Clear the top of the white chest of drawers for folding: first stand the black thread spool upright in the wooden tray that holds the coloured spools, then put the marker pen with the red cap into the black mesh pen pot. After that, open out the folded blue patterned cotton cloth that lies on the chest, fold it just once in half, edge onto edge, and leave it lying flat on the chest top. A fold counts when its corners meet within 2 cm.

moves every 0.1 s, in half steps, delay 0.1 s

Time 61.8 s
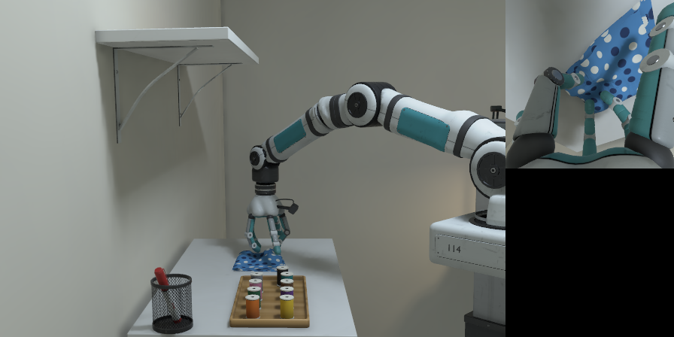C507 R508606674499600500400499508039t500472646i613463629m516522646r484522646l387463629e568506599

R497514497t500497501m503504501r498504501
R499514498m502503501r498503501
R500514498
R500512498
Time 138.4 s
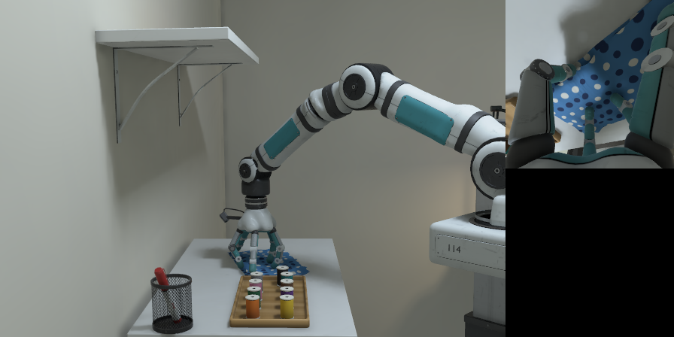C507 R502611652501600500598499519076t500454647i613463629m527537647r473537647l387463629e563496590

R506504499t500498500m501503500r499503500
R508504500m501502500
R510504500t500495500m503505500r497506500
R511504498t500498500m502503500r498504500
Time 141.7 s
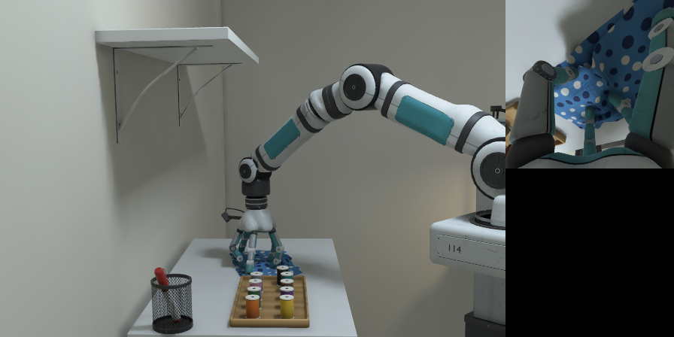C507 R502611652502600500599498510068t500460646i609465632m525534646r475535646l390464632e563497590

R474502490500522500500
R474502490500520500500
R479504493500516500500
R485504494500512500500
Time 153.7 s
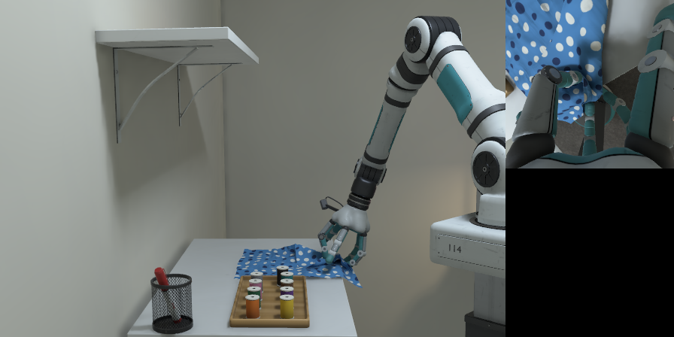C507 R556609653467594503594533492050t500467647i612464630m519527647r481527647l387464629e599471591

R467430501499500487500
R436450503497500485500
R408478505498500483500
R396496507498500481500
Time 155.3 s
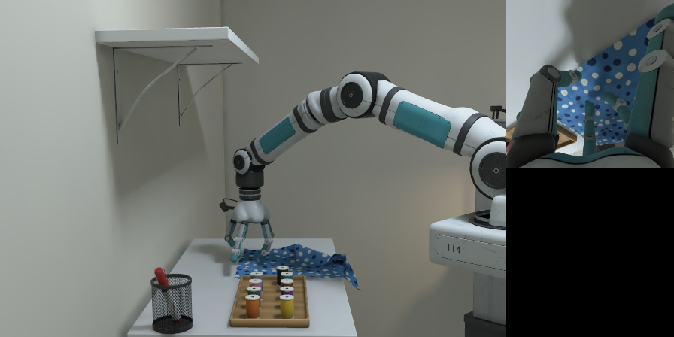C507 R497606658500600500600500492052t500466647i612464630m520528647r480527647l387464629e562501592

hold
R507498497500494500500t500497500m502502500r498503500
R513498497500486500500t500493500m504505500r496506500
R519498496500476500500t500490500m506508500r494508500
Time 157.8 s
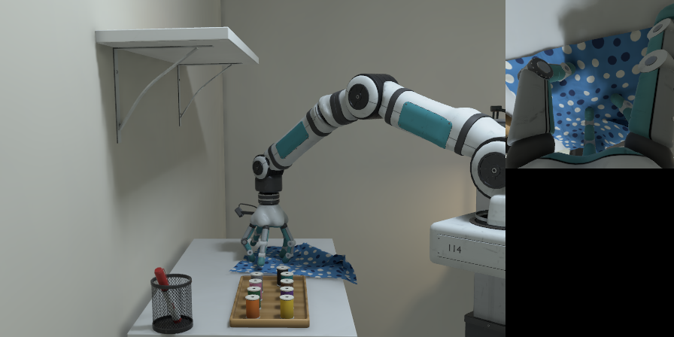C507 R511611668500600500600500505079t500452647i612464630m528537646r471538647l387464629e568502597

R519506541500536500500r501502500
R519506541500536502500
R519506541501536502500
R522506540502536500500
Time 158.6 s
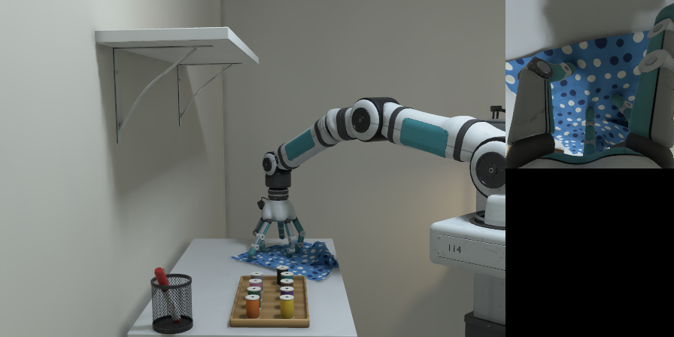C507 R518611686500600499589500454081t500452647i612464630m528539647r472540647l387464629e572516606

R557506511502518500500
R562506500502510500500r501500500
R555506494500506502500
R545506494500504502500m502502501
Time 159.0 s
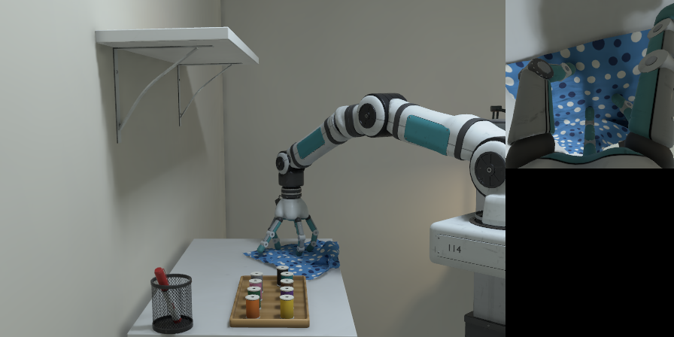C507 R528611690501600500582500442080t500452647i612464630m529539647r472538646l387464629e577511607

R526506494
Rr500501501
hold
hold
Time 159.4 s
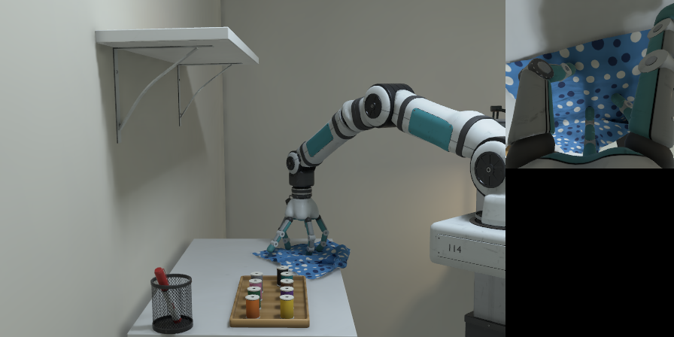C507 R535611689500600500581500441078t500452647i612464630m528538646r473538646l387464629e579507607

Rm502503501r499502501
hold
Rm502504501
R503506497r499503500
R515506495502496500500
R532506493502490500500m501503501
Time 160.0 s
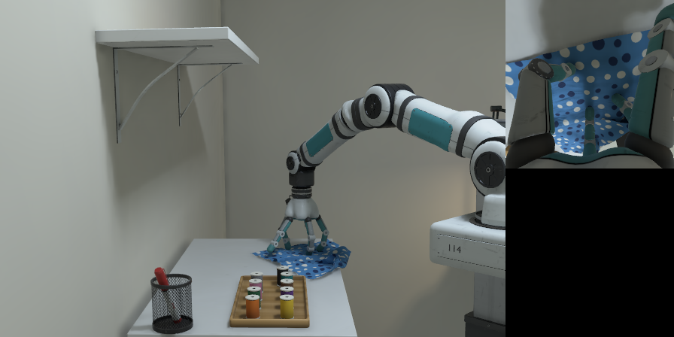C507 R535611689500600500581500441079t500452647i612464630m528539647r472538647l387464629e579507607

R541506493500486502500r499503501
R541506493500486502500
R526506494
R511506496502496500500
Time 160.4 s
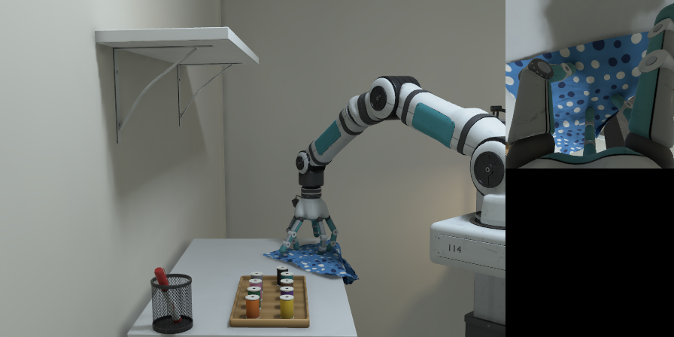C507 R543611689500600500586500449080t500452647i612464630m528539647r471540647l387464629e583503607

R503506497r500501500
Rm503503501
Rm503502501
hold
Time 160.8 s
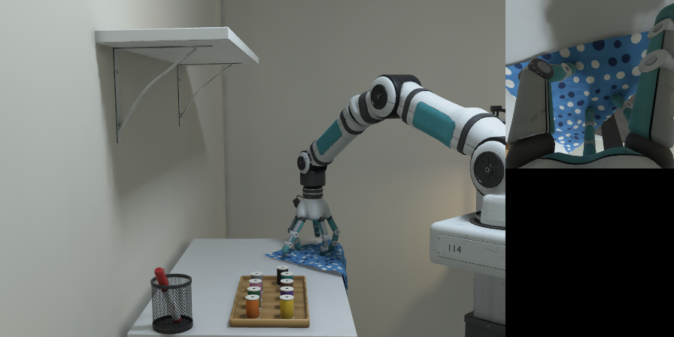C507 R543611689501600500586500450080t500452647i612464630m528540647r471539646l387464629e583502607

hold
hold
Rr501501501
hold
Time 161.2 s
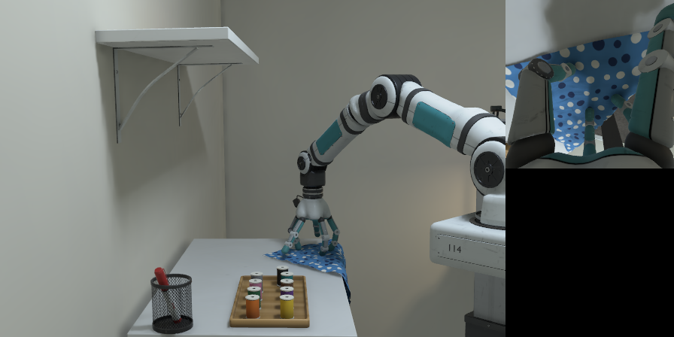C507 R543611689501600500586500450080t500452647i612464630m528539647r471539646l387464629e583502607

hold
hold
Rm503501500r501500500
hold
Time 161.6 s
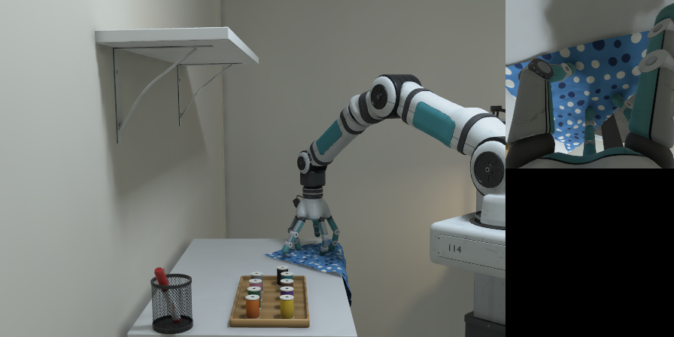C507 R543611688501600500586499450080t500452647i612464630m528539647r471539647l387464629e583502607

hold
hold
Rt500499500
Rr502500501
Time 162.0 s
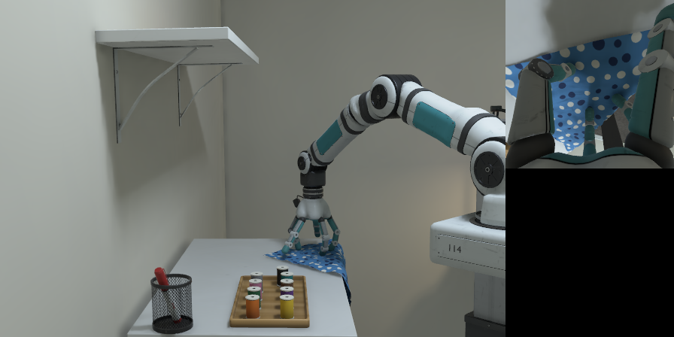C507 R543611688500600500586500450081t500452647i612464630m529539646r471539646l387464629e583502607

hold
Rm501500501
hold
hold
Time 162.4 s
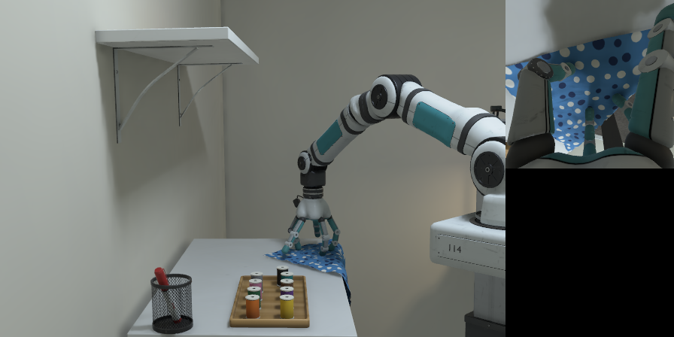C507 R543611688500600500586500450081t500452647i612464630m530539647r472539647l387464629e583502607

hold
R496506489500490502500
R489506479500480502500m500501500r501501500
R483506469502470500500m499500500
R480506462501466502500
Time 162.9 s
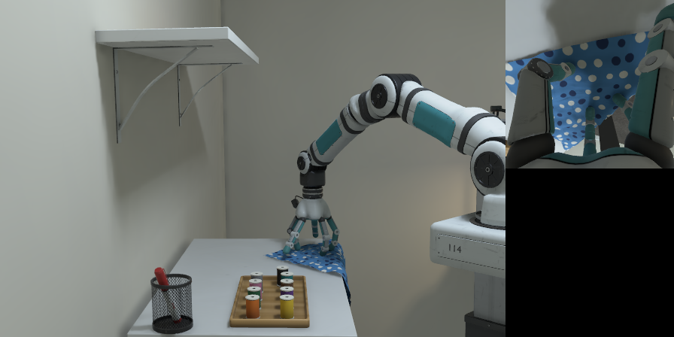C507 R542611687501600499590499456081t500452647i612464630m531540647r474538647l387464629e583501607

R478506460500464502500m498499500r498501500
R478506460500462502500m498499500
R478506462500462502500m497498500r497501500
R477506460500462502500r497501501
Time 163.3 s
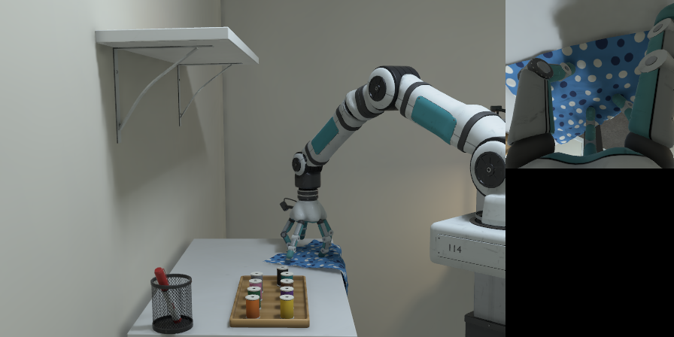C507 R538611680500600500598500481080t500452646i612464630m530540646r474539646l387464629e581497603

R473506459500462502500r496501501
R467506455500464500500
R454506452500466500500
R441506451500466502500r497500501
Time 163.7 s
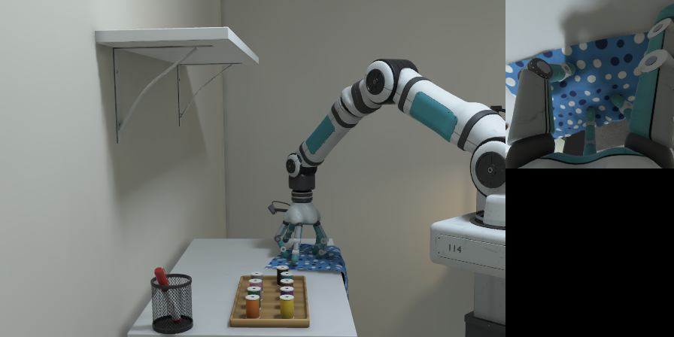C507 R533611672501600501600499508080t500452646i612464630m528539646r473540646l387464629e578493600

R433506452500470502500t500500501m500499501
R430506455500476502500
R426506464500482502500r498498501
R423506476500488502500r499498501
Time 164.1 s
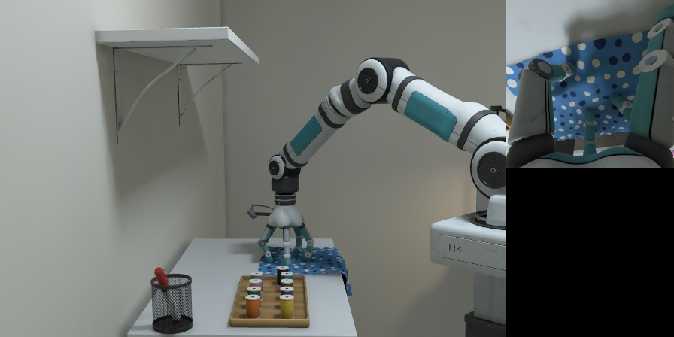C507 R520611663500600500596499529081t500453647i612464630m527539647r470541647l387464629e572493595

R421506486t500499500m501499500r500497501
R421506494500498502500r501497500
R435506497m501500500r502497500
R451506499t500499500m501500500r503497500
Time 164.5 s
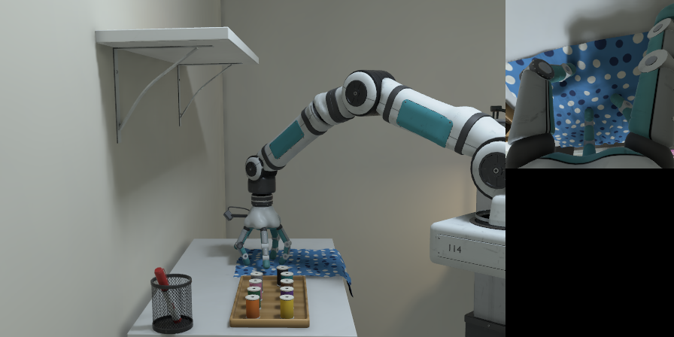C507 R504611661501600500594499535080t500453647i612464630m527538647r469540647l387464629e564501594

R474506498500500502500t500498500
Rr503498500
Rm502500500
hold
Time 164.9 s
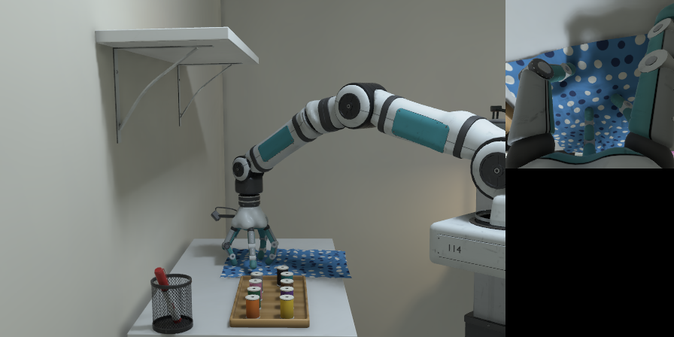C507 R497611661501600500594499535080t500452647i612464630m528538647r471538647l387464629e561507594

Rr502499500
R499498498t500496500m503503500r500502500
R499480498t500495500r500503500
R506454499500502502500t500497500m503504500r499503500
R523430505501506504500m501502500
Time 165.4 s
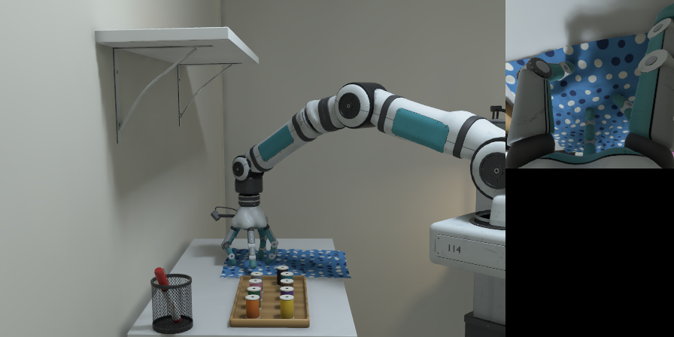C507 R497610661500600500594500535083t500449647i612464630m530540647r472539647l387464629e562506594

R546432513501510506500t500499500m501502500r497503500
R574458525498518508500t500495500m502504500r495505500
R595486534498524510500t500492500m504507500r494508500
R602496538497526512500t500491500m505508500r494508500
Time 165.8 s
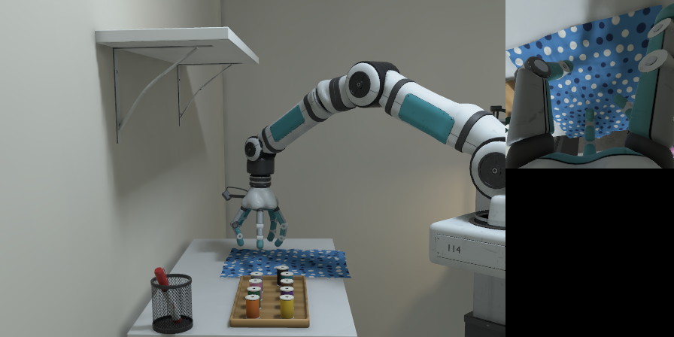C507 R506598664496600500596504528090t500447647i612464630m531543647r469542647l387464629e569494593

R602496536499524512500t500494500
R601496536499524512500m502503500
R601496534499524512500m501501500
R601496536500526510500
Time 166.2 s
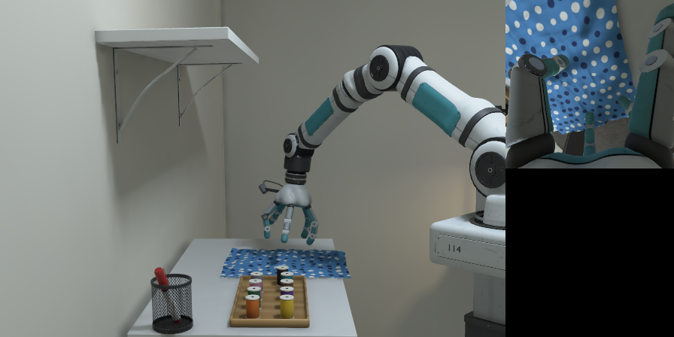C507 R527598672487599500599513509107t500438647i612464630m536550647r464550647l387464629e582486596

R595500532500524510500
R582508525498518508500
R566520515499514506500
R548534507
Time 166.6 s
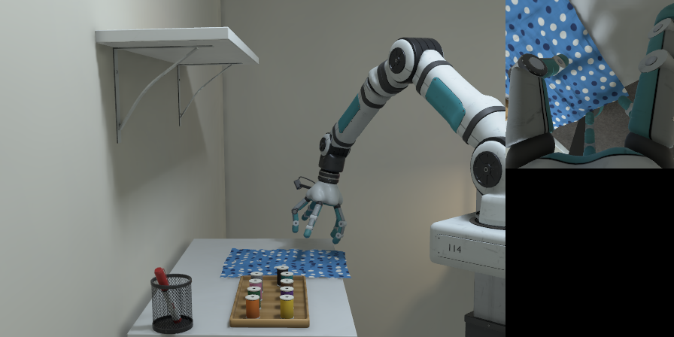C507 R547598680479598502598521493108t500438647i612464630m536550647r464550647l387464629e593482599

R535542500
R526540496
R520534494
R509530496
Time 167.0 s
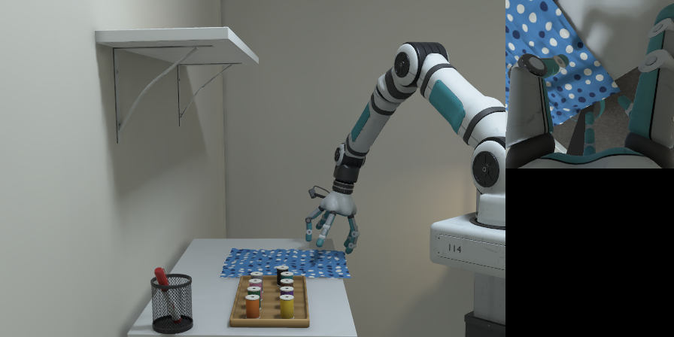C507 R555607681478598502597522490108t500438647i612464630m536550647r464550647l387464629e596485602

R499528498501500502500
R492524498
R490516498501502504500
R488510497501500506500
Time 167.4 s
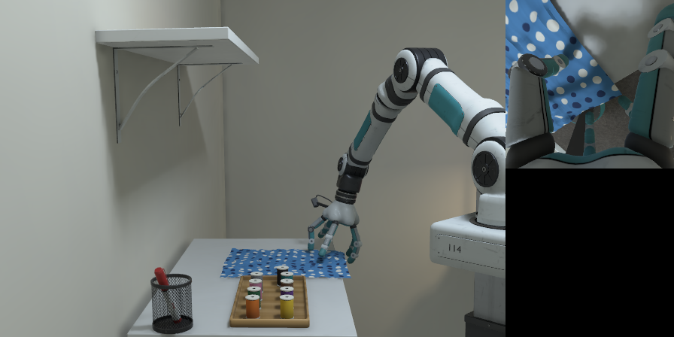C507 R556613681477597503597523489108t500438647i612464630m536550647r464550647l387464629e596488604

R490506498501500506500
R492502498501500504500
R494500499
hold
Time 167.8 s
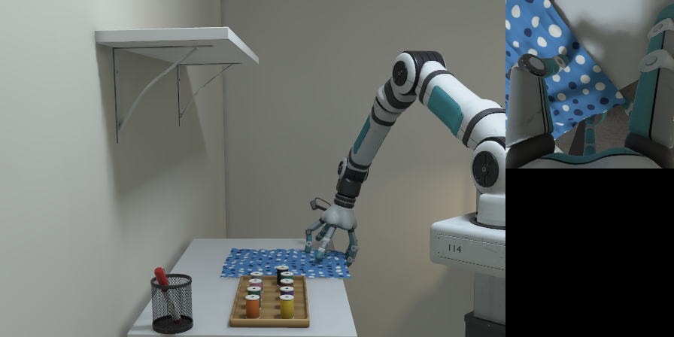C507 R554615681474596503596527489108t500438647i612464630m536550647r464550647l387464629e596489605

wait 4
R499498496
hold
hold
hold
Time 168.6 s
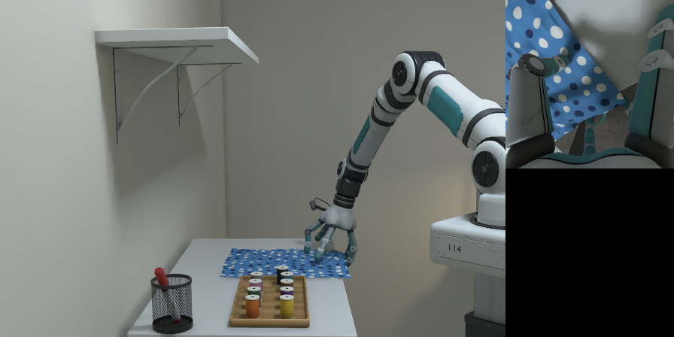C507 R553615681473596503596527489108t500438647i612464630m536550647r464550647l387464629e595489605

R497490497500500502500
R495482497501500504500
R494478499
R495480497t500502500i501500499m499499500r501499500
R494482499t500503500m499498500r501498500l501500500
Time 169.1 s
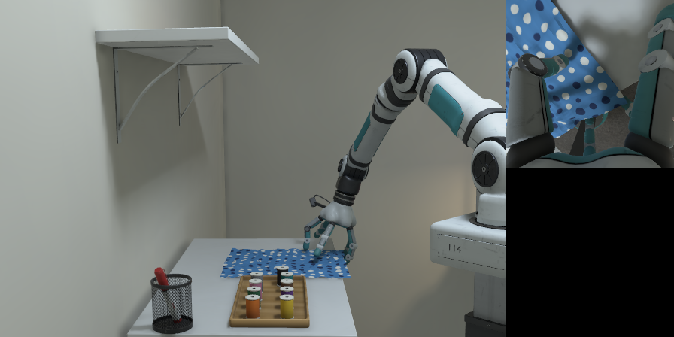C507 R552612681471596503595529489108t500438647i612464630m536550647r464550647l387464629e596487604

R497486497t500507500i499500501m496495500r504495500l503500502
R500490498t500502500i502499498m499498500r501498500l500499500
R503496497t500504500m497496500r503496500
R505500497i502500498m499498500r501498500l499500499
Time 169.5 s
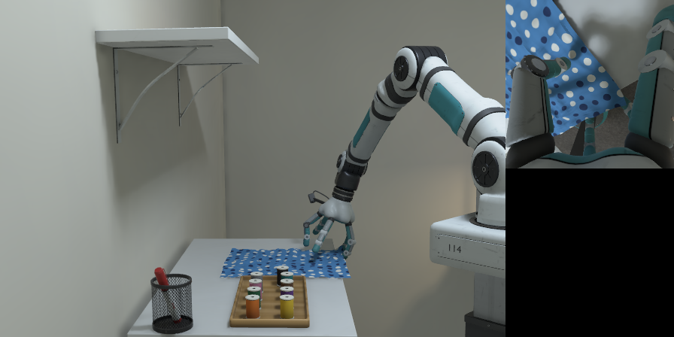C507 R552610681471596503595529489099t500443647i611464631m534547647r466547647l389464630e596486603

R505500497t500507499i499501501m497495499r503495499l502501502
R505500497t500502500i500500499m499498500r501498500l500501500
R503498497500500498500t500504500m497496500r503496500l499500499
R503500497t500504500i503499497m497496500r503496500
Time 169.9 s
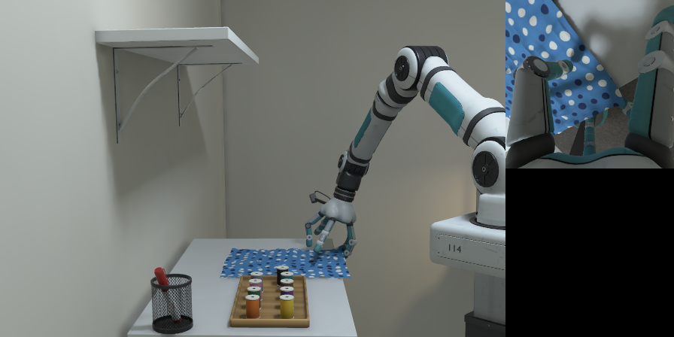C507 R553610681471596503595529489092t500447646i610464632m532544646r468544646l388463630e596486604

R503500497499500498500t500505500m497496500
R505500497499500498500t500505500m497496500r503496500
R503498497500500498500t500504500m497496500r503496500
R503498497500500498500t500505500
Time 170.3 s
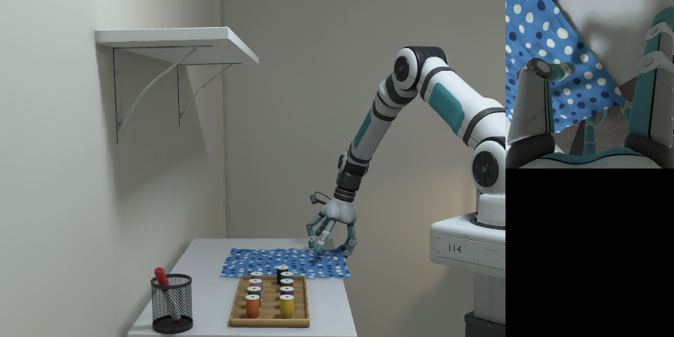C507 R554610681473596503596527489082t500452646i610464632m529540646r471540646l387464629e596486604

R503498497500500498500t500505500m497496500r503496500
R505500497500500498500t500505500m497496500r503496500
R505500497500500498500t500505500
R503498497500500498500t500504500m497497500r503496500
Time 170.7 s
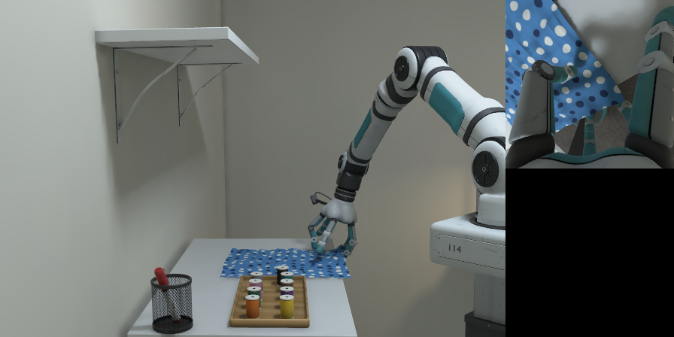C507 R554610681474597503596526489071t500458646i610464632m526535646r474535646l387463629e596486604

R503498495500500498500t500504500m497497500r503497500
R503498495500500498500t500504500m497497500r503497500
R505500497499500498500t500504500m498496500r503497500
R505500497499500496500t500504500m498496500r503496500
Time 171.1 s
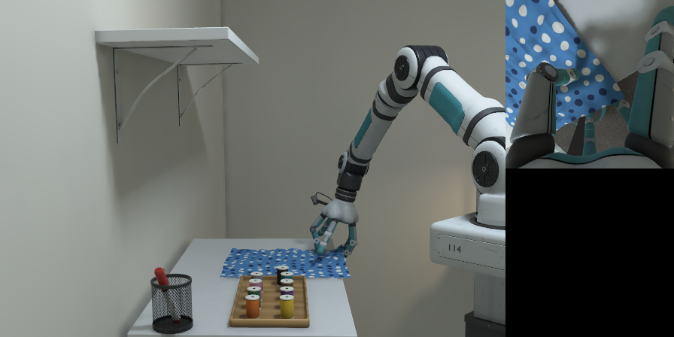C507 R555611681476597503596525489061t500463646i610464632m523532646r477532646l387463629e596486603

Rt500504500m498496500
R503498497t500504500m497497500r502496500
Rt500504500m497497500r502496500
R502498499500500498500m497497500r502496500
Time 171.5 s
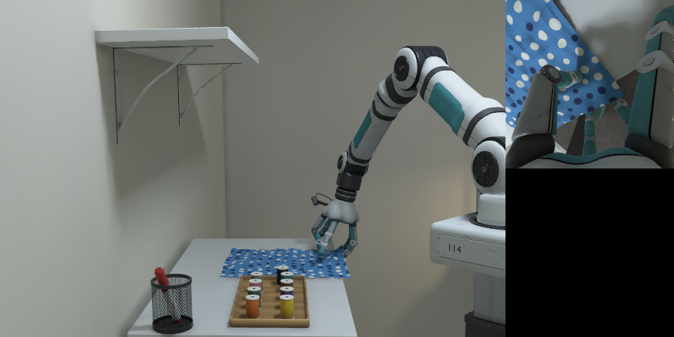C507 R556611681477597502597523489051t500468646i610464632m520528646r480528646l387463629e596486604

R500498498t500501500m500499500r501500500
Rt500504499i501499499m498497499r503497499l502501502
Rt500501500i502499498m500499500r501500500l500499500
Rr501499500l500500501
R501498496l499500499
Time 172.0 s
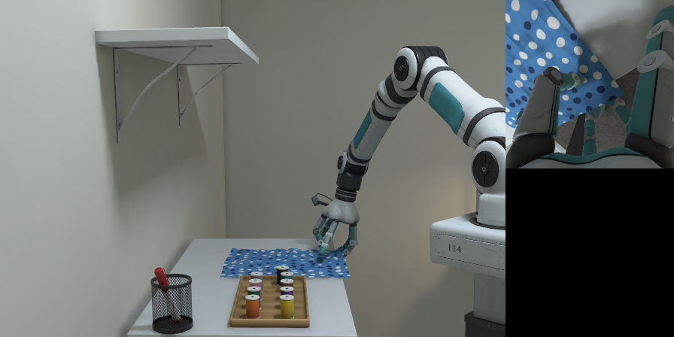C507 R556611681478598502597522489044t500471646i610464632m518525646r482525646l388464629e596486604

R503498497t500503501m498497501r502497501
R505498497500500498500t500504500
Rt500504500m497496500r503496500
R503498497500500498500t500505500m496495500r503495500
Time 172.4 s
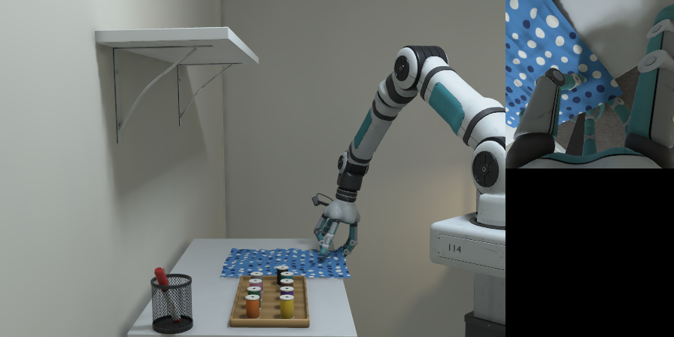C507 R557611681479598502597521489040t500474647i611464631m517523647r484523647l390465632e596486603

R503498497t500505500r503495499
R505498497499500498500t500505500m497496500r503495500
R505498497t500505500m496495500r503495500
R503498497500500498500t500505500m496495500r503496500
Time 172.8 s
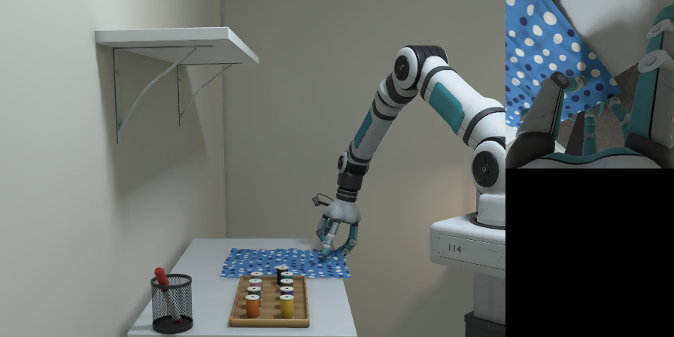C507 R558611681480598502597520489028t500479647i611464631m514519647r487518647l390465632e596486603

R503498497500500498500t500505500m496495500r503496500
R503498497500500498500t500505500m496495500r504495500
R505498497500500498500t500505500m496495499
R505496497500500498500t500505500m496495499r504495499
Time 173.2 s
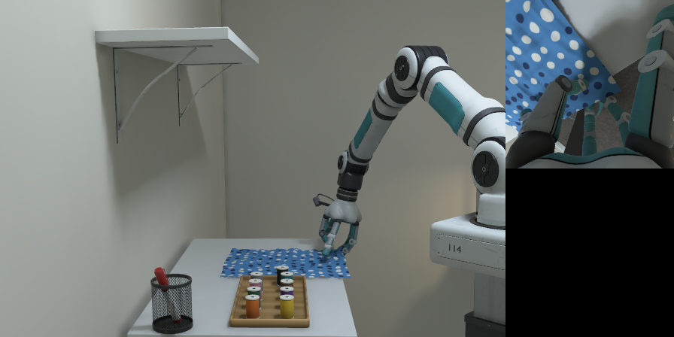C507 R559611681481598502598519489016t500485647i611464631m510513647r490513647l390465632e596486603

R503496497500500498500t500502499m498497498r502497498l497499497
R503498497t500506497i500501500m496494497r504495497l499499499
R503498497500500498500t500502500i502500498m498498500r502498500l497499497
Rt500503501m498497501r503498501
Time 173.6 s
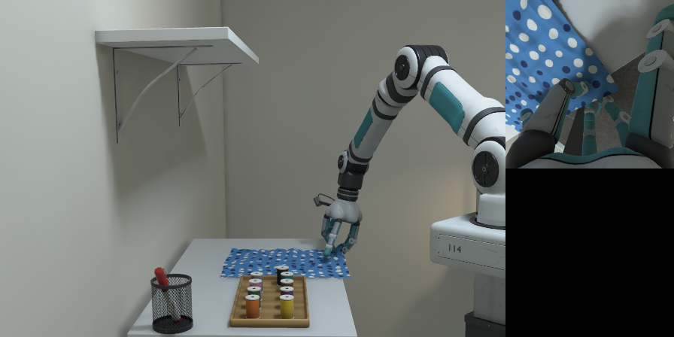C507 R560611681482598502598518489006t500490646i611464631m507508646r493509646l390465632e596486603

R499498496t500502502m497498501r503498501
Rt500504500m495495502r505495501
Rt500505500m494494501r505494501
Rt500507500m494493499r506493500
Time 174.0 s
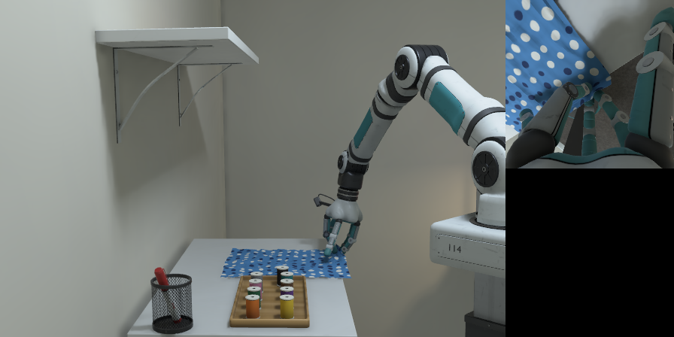C507 R560611680483599502598517489002t500492647i610465632m506507649r494507648l390465632e596486603

Rt500508499m494493496
Rt500507497
Rt500512492i501499499m491488493r509489493l499499499
Rt500517488i498500502m488484490r512485490l502501502
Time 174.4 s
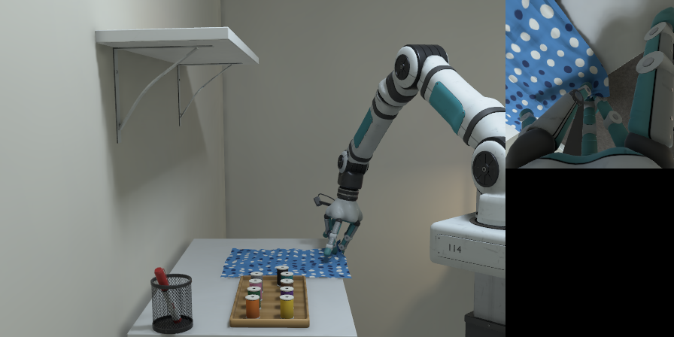C507 R560611680483599502598517489001t500493650i610465632m506507651r494507651l390465632e596486603

Rt500519488i495501504m487484490r513484490l505502504
Ri493502506m487485490l507502506
R500498498i494502505l507502505
R497482497500500502500i494502505l506502505
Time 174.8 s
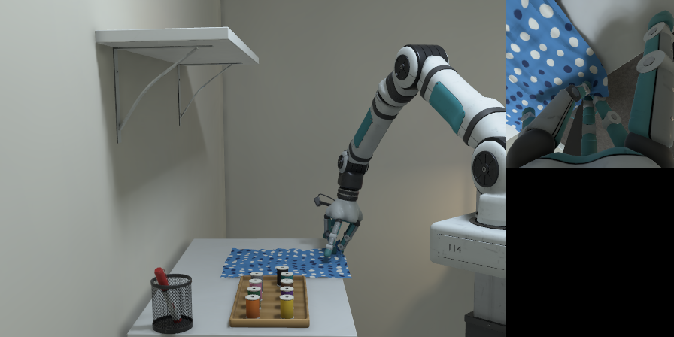C507 R560611680483599502598517489000t500491650i606465635m506504650r494505651l394466636e596486603

R492462498l505502504
R488442497501500504500l505502504
R484428498501500504500l502501501
R473424500
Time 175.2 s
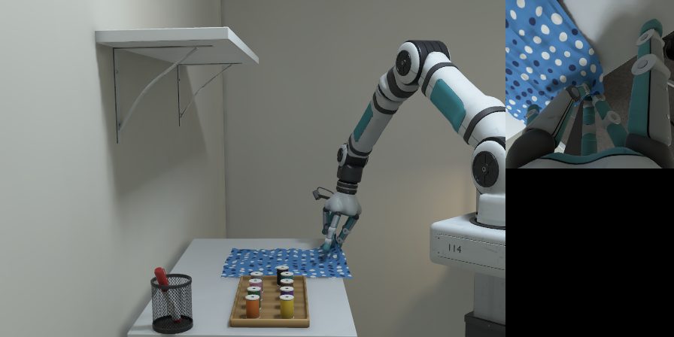C507 R558604681481598502598519489000t500491650i600467640m505504650r494505651l400468640e597482601

R463426502l499499499
R452430501499500494500l502500501
R448436502498500491500l504501502
R440444502498500489500l503501502
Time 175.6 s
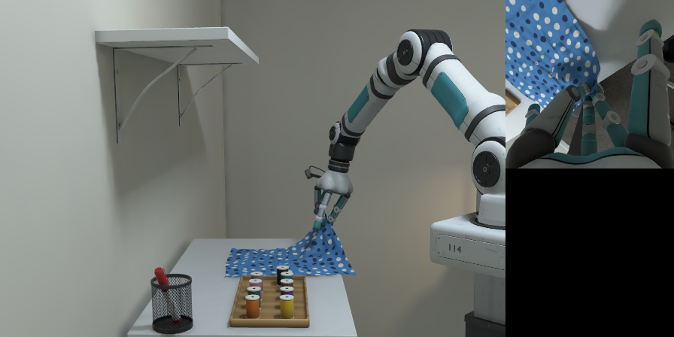C507 R551589681482598502598518489000t500491650i600467640m505504650r494505651l401468641e595478596

R434454503499500487500l503501502
R425462503499498485500l503501501
R423470505499498485500l501500501
R421478504499498487500l501500500
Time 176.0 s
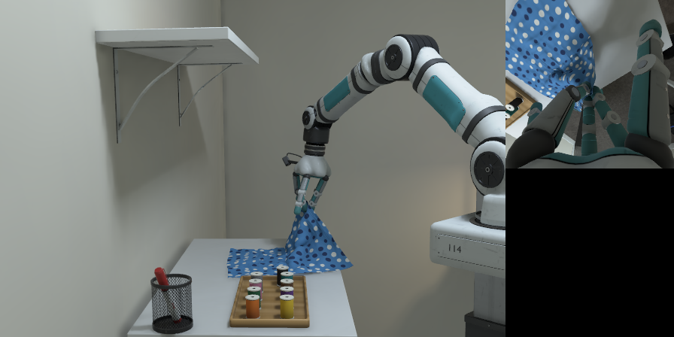C507 R537579682491600501599509489000t500491650i600467640m505504650r494505651l406469643e587482596

R421484504500498490500l501500500
R421496504503498495500l499500499
R421508502504498499500l501500500
R424518501505498503500l503501501
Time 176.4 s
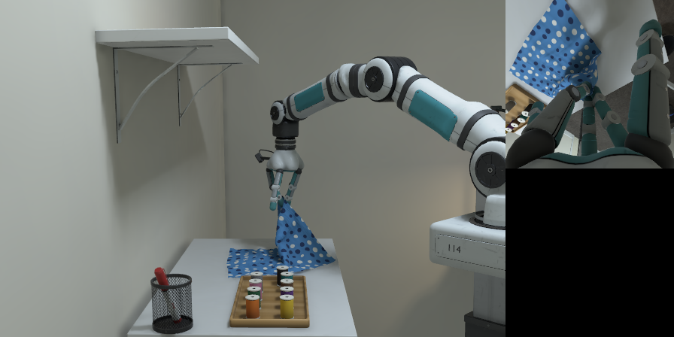C507 R523575683499600501600502491000t500491650i600467640m505504650r494505651l407470644e577494599

R428520502505498505500l503501501
R442518503505498505500l503501501
R459512501
R480504499503500503500
